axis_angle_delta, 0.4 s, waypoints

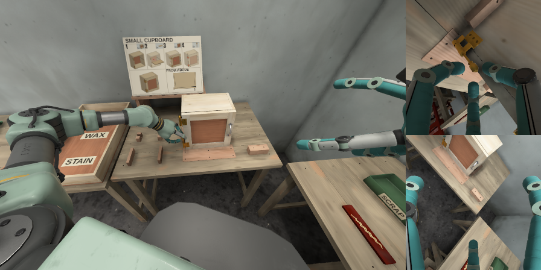R 373 -149 482, 58 46 -67, 70 -70 12, 142, tips 0 -82 147, 71 41 147, -71 41 147. L 558 303 119, 43 -40 -81, 88 38 27, 29, tips 0 23 146, 20 -11 146, -19 -11 146. Base. Head 19 45. Camera 102 27 664, 66 23 -71, 32 -95 0

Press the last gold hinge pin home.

right position: 0.0 0.0 0.0; rotation: -0.05 1.00 0.00 0.1
left position: -1.4 -0.9 0.1; rotation: 0.34 -0.94 -0.07 1.2; gripper: 3.0; thumb: 0.0 0.0 0.0; index: 0.0 0.0 0.0; middle: 0.0 0.0 0.0
base: 0.0 0.0 0.0
